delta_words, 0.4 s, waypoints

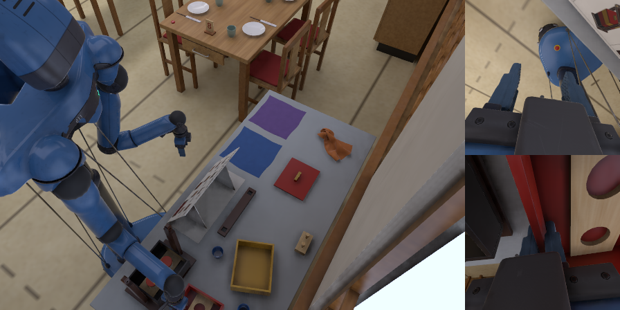R -233 1460 267, -10 98 -18, 87 0 -49, 12. L -246 1341 986, 0 100 0, -6 0 -100, 60. Base. Camera 1531, 0 82 58, 100 0 0

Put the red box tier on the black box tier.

R left 2 up 52 away 21 cw 1 close 12 L right 0 B500500500
